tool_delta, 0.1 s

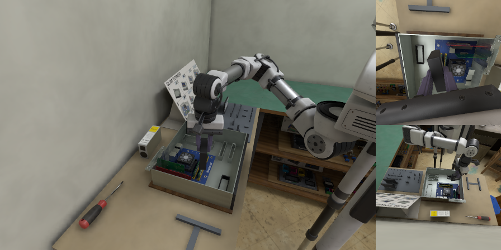R 55 447 522, 0 100 0, -100 0 9, 24. Base. Camera 623, 0 56 83, 100 0 0

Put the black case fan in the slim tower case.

R510448503501501520476 B500500500
